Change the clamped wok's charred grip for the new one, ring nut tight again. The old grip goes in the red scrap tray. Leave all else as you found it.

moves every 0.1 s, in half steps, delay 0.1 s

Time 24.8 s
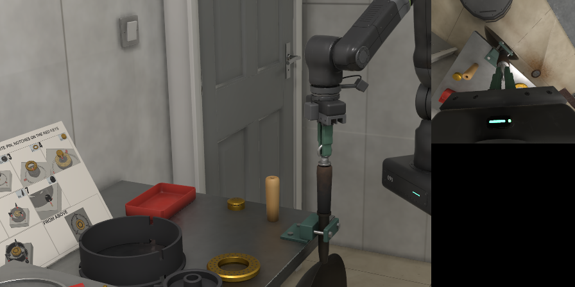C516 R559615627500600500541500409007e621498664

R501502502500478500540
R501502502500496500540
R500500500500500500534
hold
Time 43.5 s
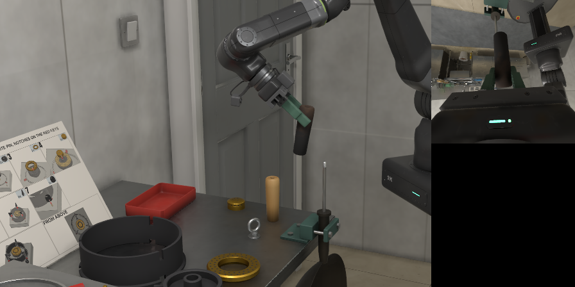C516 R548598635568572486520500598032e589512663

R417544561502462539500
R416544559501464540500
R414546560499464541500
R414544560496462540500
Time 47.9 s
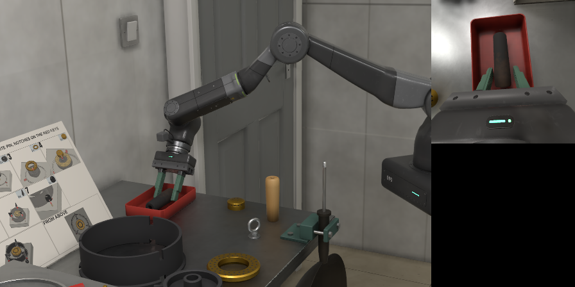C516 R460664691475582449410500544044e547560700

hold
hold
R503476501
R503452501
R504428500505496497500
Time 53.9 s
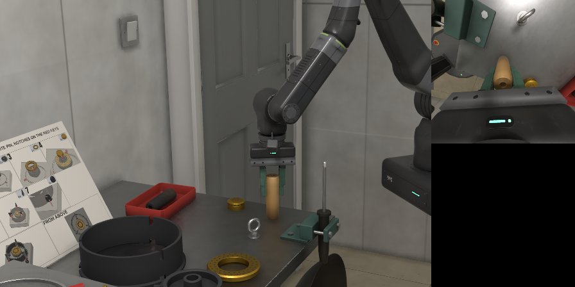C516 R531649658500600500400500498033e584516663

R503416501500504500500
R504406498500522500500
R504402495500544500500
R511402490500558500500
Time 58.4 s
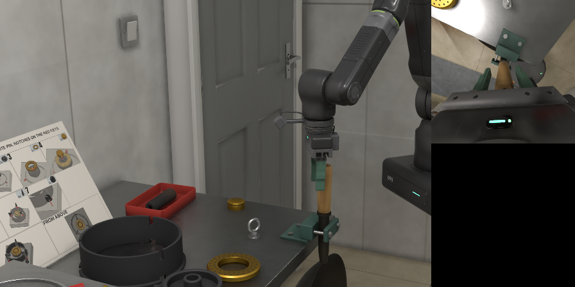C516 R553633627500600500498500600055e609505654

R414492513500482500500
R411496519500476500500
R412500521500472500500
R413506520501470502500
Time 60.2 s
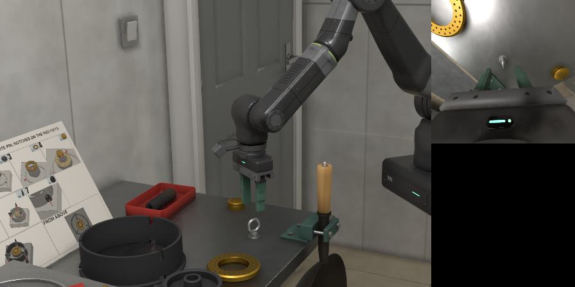C516 R518649633500600500451500587052e580524650

R501554502500500500484
R501544502
R501530502498500501500
R503514501
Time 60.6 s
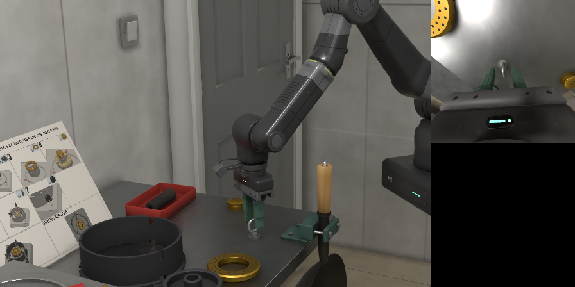C516 R517661633500600501451499587036e575531647

hold
hold
R501498502500500500464
hold
hold
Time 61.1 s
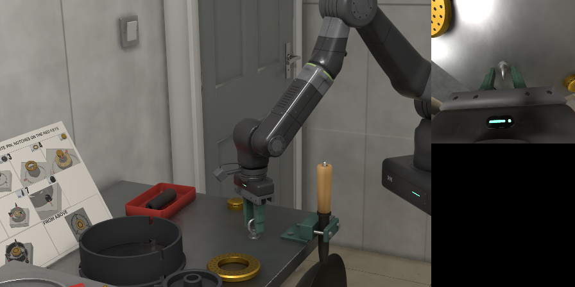C516 R518662633500600500451500587036e574531647

hold
hold
hold
hold
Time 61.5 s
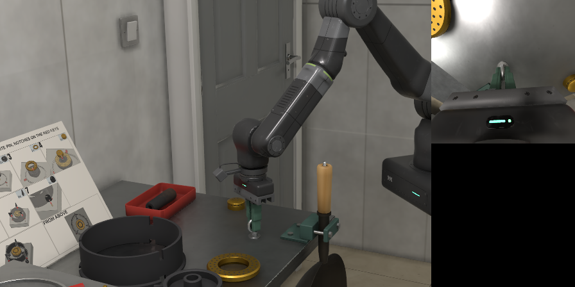C516 R518662633500600500451500587007e574532647

hold
R501476502
R501450502500498500500
R503422501500488500500
R503406501500476500500
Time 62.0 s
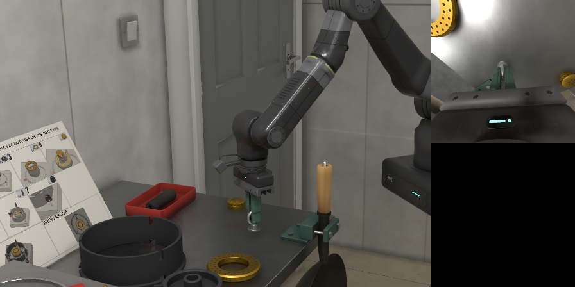C516 R518653633500600500448500585007e579526649

R506396499500462500500
R512392498500452500500
R525394496500446500500
R538398496502442499500
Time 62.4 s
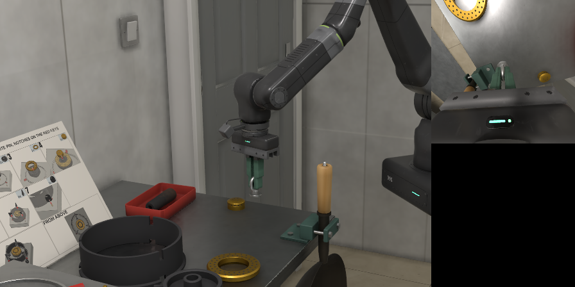C516 R520630632499600500422500563007e591514655

R553408493502438499500
R567420490500436500500
R584436488499436498500
R596452486501438497500
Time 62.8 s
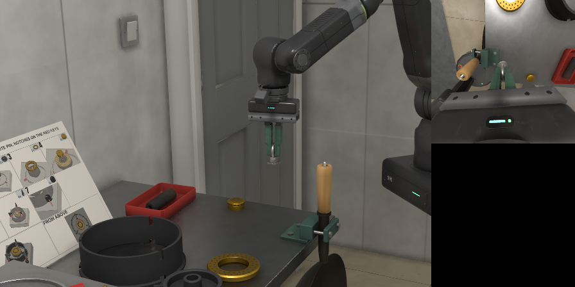C516 R532613631499600500403499525007e603506659

R598470485502444499500
R596486486500452500500
R579502488499464498500
R559516492499474498500
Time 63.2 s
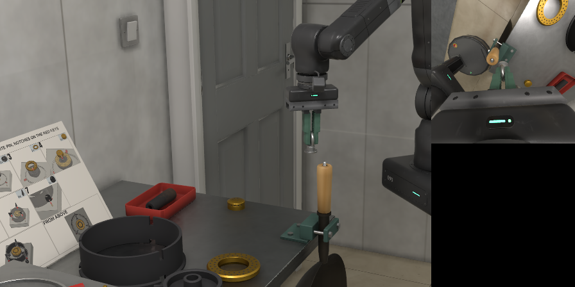C516 R553608628499600500401499485007e619498665

R532526497499486498500
R511526499
R503522501500500500500
R501518502
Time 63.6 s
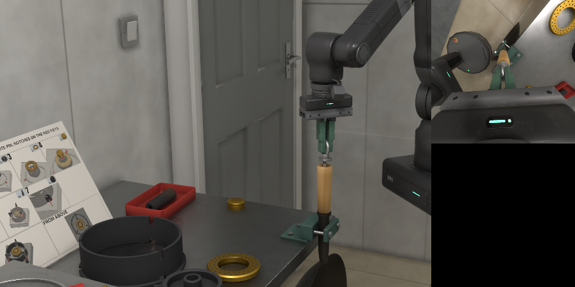C516 R559613627500600500403500476007e622497665

R501510502
hold
hold
R504502500500544500500
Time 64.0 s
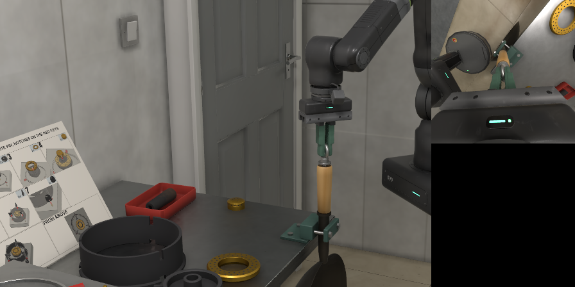C516 R559615627500600500403500476007e621498664

R504502500500590500500
R503502501500606500500
R503502501500606500500
R503502501500606500500
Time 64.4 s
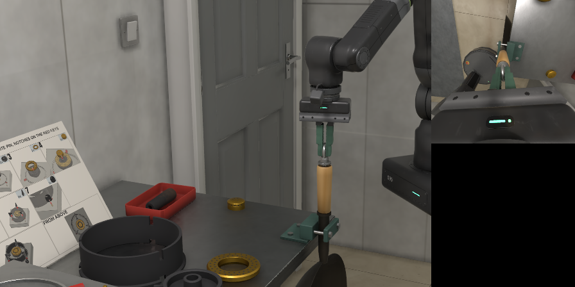C516 R559615627500600500411500546007e621498663

R504502500500608500500
R504502500500608500500
R504502500500606500500
R504502500500606500500
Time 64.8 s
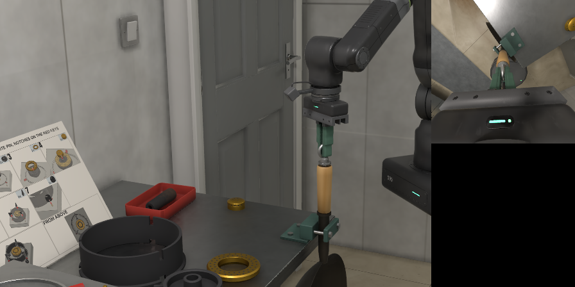C516 R559615627500600500463500593007e621498663

R503502501500608500500
R503502501500608500500
R503502501501606502500
R504502500501606502500
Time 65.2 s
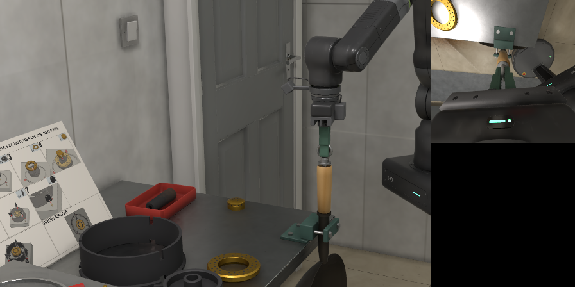C516 R559615627500600500541500591007e621498663

R504502500500608500500
R504500500500608500500
R503500501500606500500
R503500501500606500500
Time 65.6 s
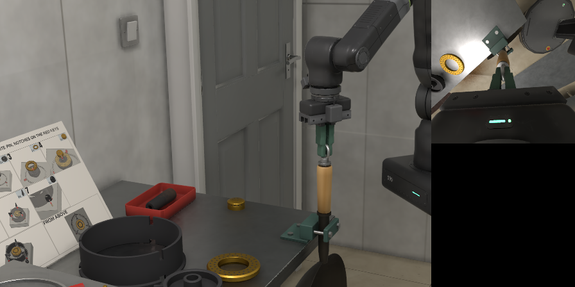C516 R559615627500600500594500534007e621498664

R504500500500608500500
R504500500500608500500
R504500500500598500540
R504500500500562500540
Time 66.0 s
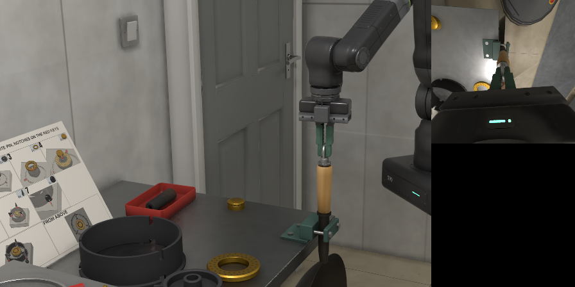C516 R559615627500600500590500456007e621498664

R504500500500522500540
R504500500500504500540
R501500502500500500523
hold
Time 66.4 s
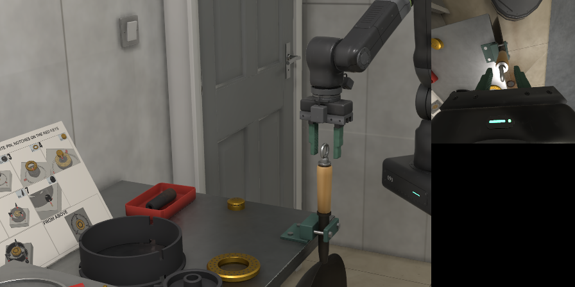C516 R559615627500600500580500440047e621498663

hold
hold
hold
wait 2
R501498502500454500500
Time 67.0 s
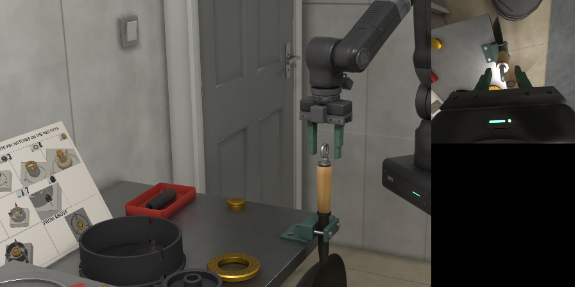C516 R559615627500600500580500441051e621498663

R501498502500408500500
R501500502500392500500
R501500502500392500500
R503498501500392500500
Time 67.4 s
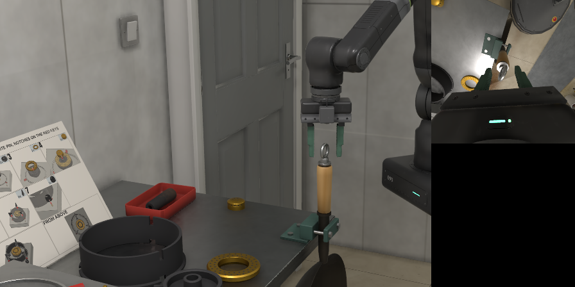C516 R559616627500600500600500502051e621498663

R503498501500390500500
R501500502500390500500
R501500502500392500500
R501498502500392500500
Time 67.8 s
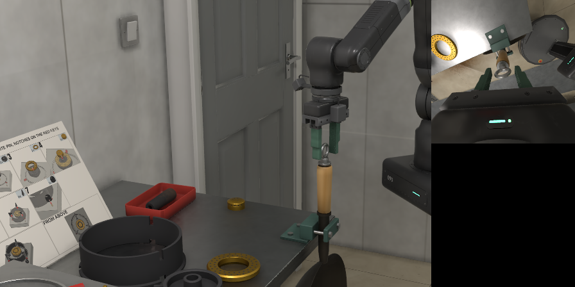C516 R559616627500600500566500575051e621498663

R501498502500390500500
R501500502500390500500
R500500500500390500500
R501498502500392500500
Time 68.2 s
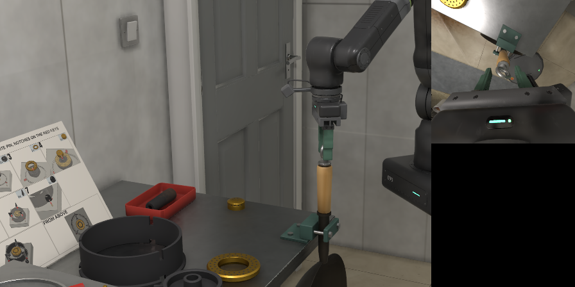C516 R559616627500600500488500599051e621498664

R501498502500392500500
R501500502502390499500
R501500502502390499500
R503498501500392500500
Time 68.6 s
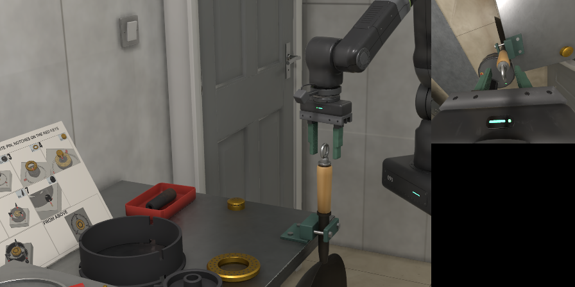C516 R559616627500600500418500558051e621498663

R503498501498392501500
R501498502500390500500
R501500502500390500500
R500500500500392500500
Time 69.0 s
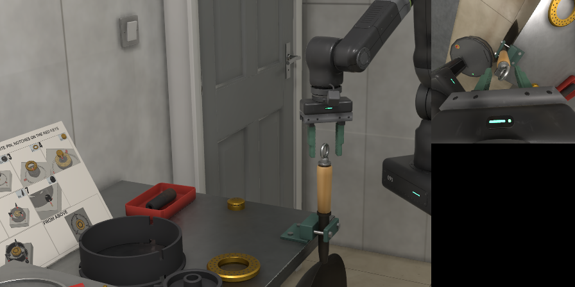C516 R559615627500600500402500478051e621498663

R501498502500392500500
R501498502500390500500
R501500502500390500500
R501500502500392500500
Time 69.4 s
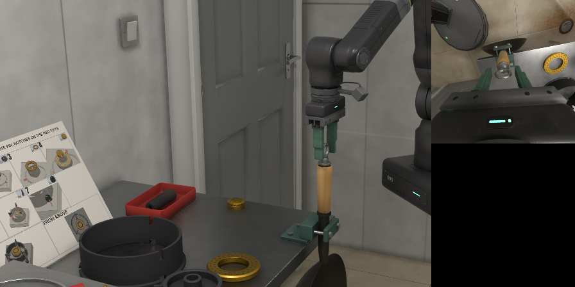C516 R559615627500600500451500413051e621498663

R501498502500392500481
R501498502500390500500
R503498501500398500500
R503500501500438500500
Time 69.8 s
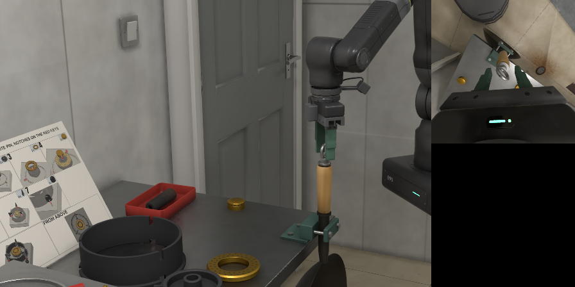C516 R559615627500600501531501405043e621498663

R501500502498478501500
hold
R501498502500502500468
hold
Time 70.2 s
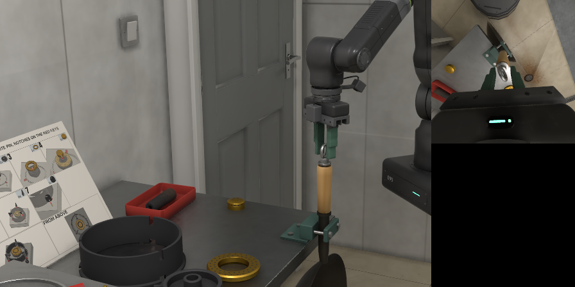C516 R559615627499600500548500412022e621498664

hold
hold
R502498499500508500500
R502498499500546500500
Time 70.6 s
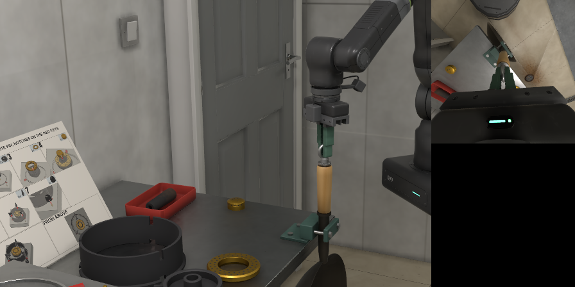C516 R559615627500600500545500411007e621498663

R502498499500588500500
R502498499500606500500
R500498500500610500500
R500498500500610500500
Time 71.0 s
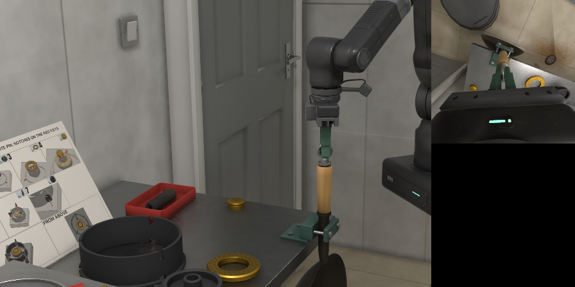C516 R559616627500600500484500401007e621498663

R501498502500610500500
R501498502500610500500
R501498502500608500500
R503498501500608500500
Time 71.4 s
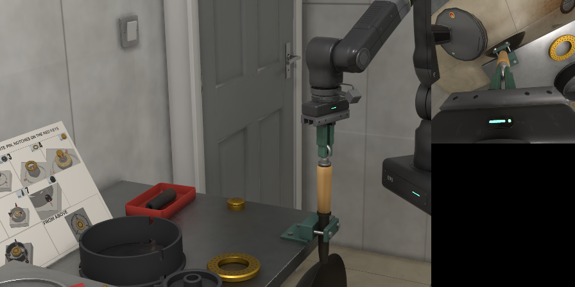C516 R559616627500600500416500446007e621498663

R504498503500610500500
R504498503500610500500
R504498503500610500500
R504498503500610500500
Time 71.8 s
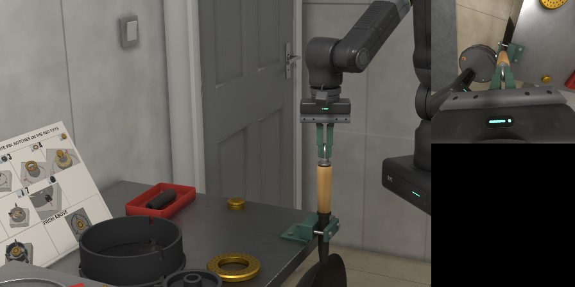C516 R559616627500600500407500536007e620498663

R504498503500608500500
R505498502500608500500
R505498502500610500500
R505498502500610500500
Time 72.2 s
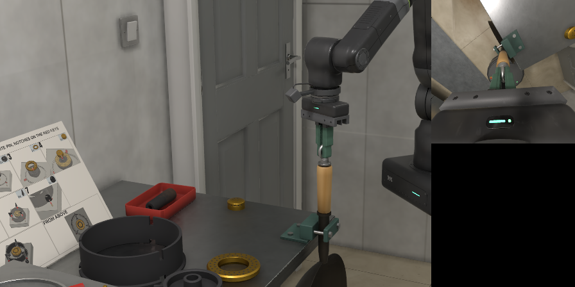C516 R558616627500600500464500593007e620498663

R505498502500610500500
R505498502500610500500
R506498499500608500500
R506496499500608500500
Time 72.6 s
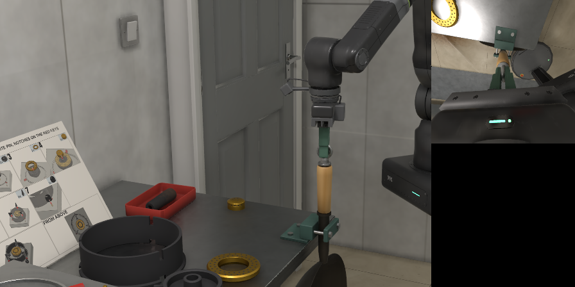C516 R558616627500600500545500589007e620498663

R506496499500610500500
R506496499500610500500
R505496497500610500500
R505496497500610500500
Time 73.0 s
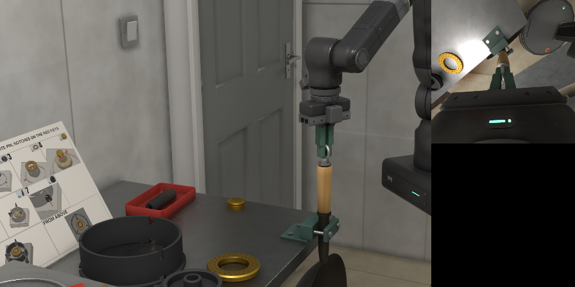C516 R559616627500600500593500536007e621498663

R504496498500608500500
R504496498500608500500
R504496498500602500540
R504496498500564500540
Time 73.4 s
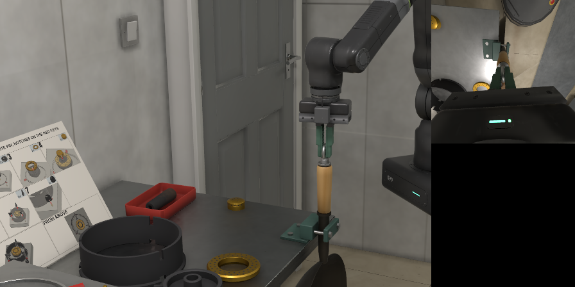C516 R559616627500600500590500456007e621498663

R504496498500522500540
R504496498500502500540
R502496499500498500540
R500498500500500500525
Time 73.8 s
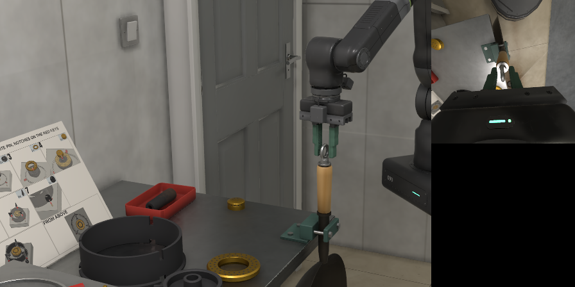C516 R559615627500600500580500440047e621498663

R501500502500500500500
hold
hold
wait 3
R501498502500454500500
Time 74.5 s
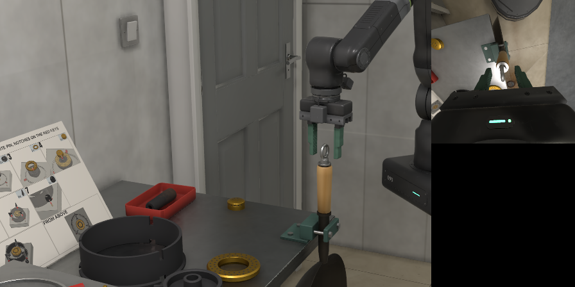C516 R559615627500600500580500440051e621498663

R501498502500408500500
R500498500500392500500
R502500499500390500500
R503500501500390500500
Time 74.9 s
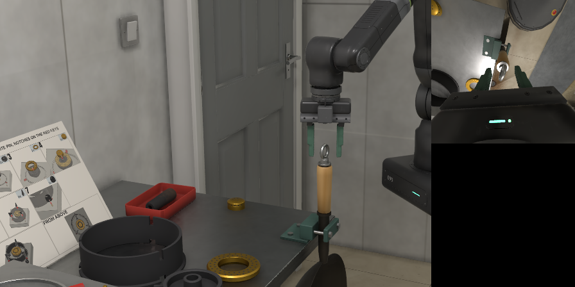C516 R559615627500600500600500491051e621498663

R502500504500392500500
R501498502500392500500
R501498502500390500500
R501498502500390500500
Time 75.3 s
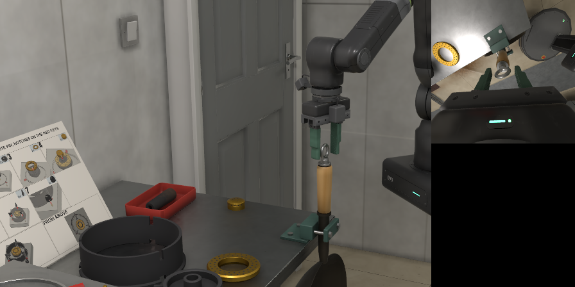C516 R559615627500600500573500568051e621498663

R501500502500392500500
R501500502500392500500
R501498502502390499500
R501498502502390499500
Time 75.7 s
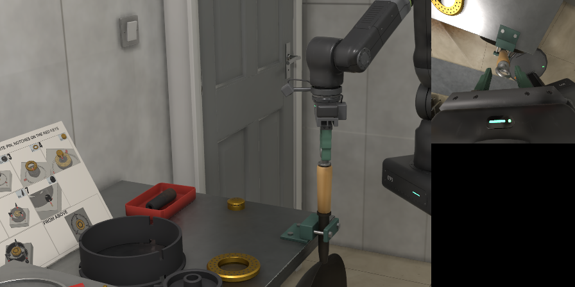C516 R559616627499600500499500600051e621498664

R501500502500392500500
R501500502500392500500
R503498501500390500500
R502498499500390500500
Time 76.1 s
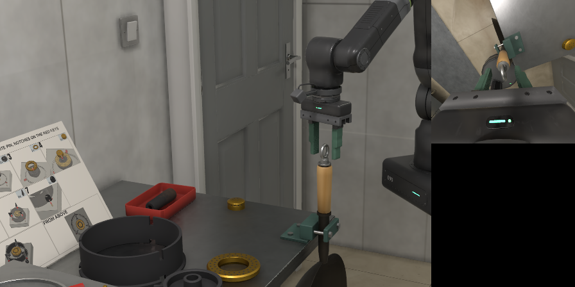C516 R559616627500600500425500566051e621498663

R501498502500392500500
R501500502500392500500
R501500502500390500500
R501498502500390500500
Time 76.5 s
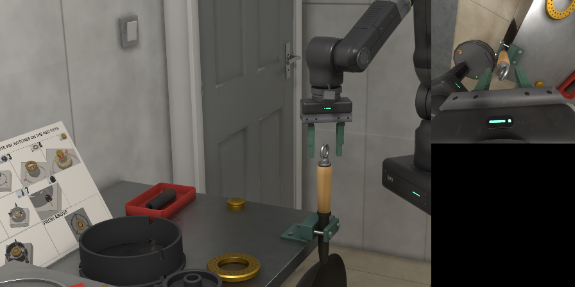C516 R559615627500600500401500489051e621498663

R501498502500392500500
R501498502500392500500
R501500502500390500500
R501500502500390500500
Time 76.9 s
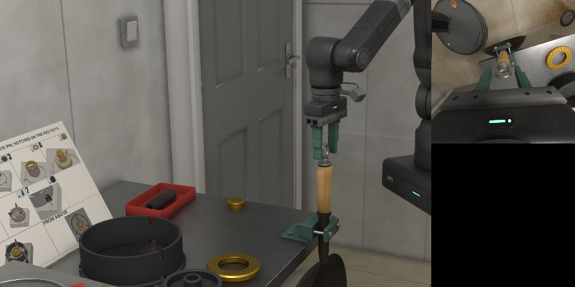C516 R559615627500600500442500419051e621498663

R501500502500392500481
R503498501500392500500
R503498501500398500500
R501498502500436500500
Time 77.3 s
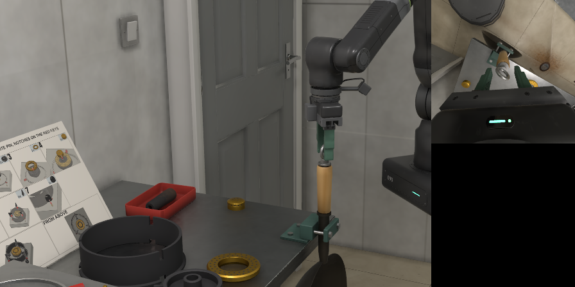C516 R559615627500600500530500405032e621498663

hold
hold
R501500502498500501468
hold
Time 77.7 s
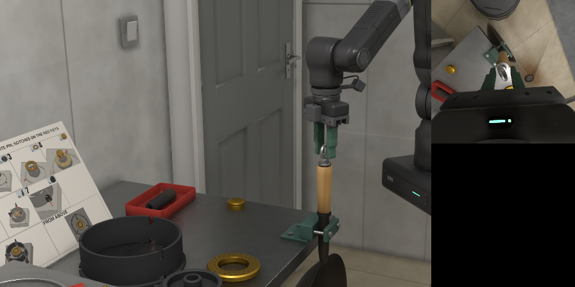C516 R559615627500600501548501412032e621498663

hold
hold
R502498499500508500500
R502498499500546500500
